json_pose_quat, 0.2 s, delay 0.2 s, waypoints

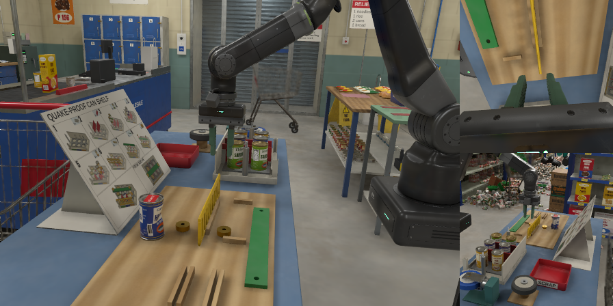R 594 18 148, 0 -1 -100, 100 -6 0, 32. Base. Camera 487 913 419, 9 -95 -29, -99 -11 4
{"arm": {"position": [0.594, 0.018, 0.148], "rotation": [0.001, 0.728, 0.686, -0.003], "gripper": 0.032}, "base": [0.000, 0.000, 0.000]}

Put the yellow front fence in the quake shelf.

{"arm": {"position": [0.603, 0.051, 0.120], "rotation": [0.002, 0.717, 0.697, 0.002]}}
